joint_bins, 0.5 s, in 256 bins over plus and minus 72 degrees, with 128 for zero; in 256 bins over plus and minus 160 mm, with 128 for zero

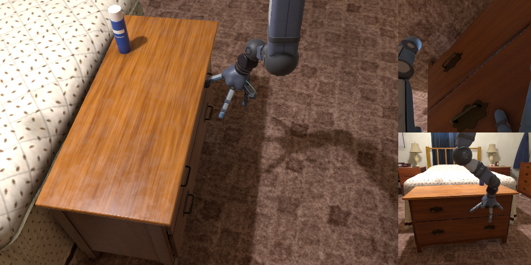R joints 48 -20 82 -41 -52 -48, 200 -3 76, 34 23 -91, 75 52 41, 150, tips 0 -86 147, 115 0 129, 0 86 146, -114 0 129. Torso joints 497. Base. Camera -480 729 1158, 46 -40 -80, -70 -71 -5

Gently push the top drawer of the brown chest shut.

180 124 131 108 112 96 254 128 128 128 128 128 128 128 119 133 128 128 128 128 128 128 128
